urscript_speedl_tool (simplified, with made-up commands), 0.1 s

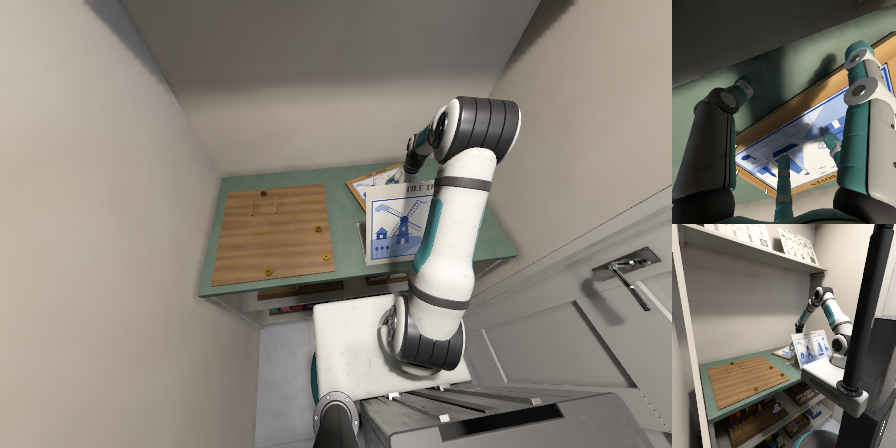R 275 723 635, -2 100 3, -43 -3 90, 114, tips 0 -66 153, 97 -31 141, 38 52 153, -38 52 153, -97 -32 141. Base. Head -8 56. Camera 778, 0 83 56, 100 0 0

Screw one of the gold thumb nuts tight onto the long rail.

speedl(in_tool([0.000, 0.000, 0.000, 0.00, 0.00, 0.00]), a=5)
rq_move(0)
set_thumb([0.000, -0.018, -0.005])
set_index([0.000, 0.000, 0.000])
set_middle([0.000, 0.000, 0.000])
set_ring([0.000, 0.000, 0.000])
set_little([0.000, 0.000, 0.000])
set_base([0.000, 0.000, 0.00])
set_head([0.00, 0.00])
